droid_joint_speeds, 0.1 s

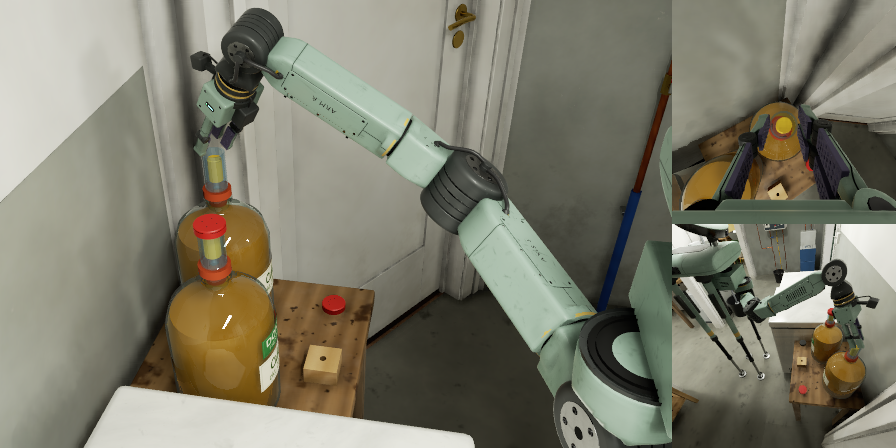R joints 63 102 -62 57 -113 91 20, 825 -443 396, 43 -33 -84, -51 -85 7, 36. Torso joints 599. Base. Camera 457 538 945, 13 -81 -57, -99 -16 0

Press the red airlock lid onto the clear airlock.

[0.12, 0.00, 0.04, 0.23, 0.04, 0.08, 0.10, 0.70, 0.000, 0.000, 0.000, 0.00]
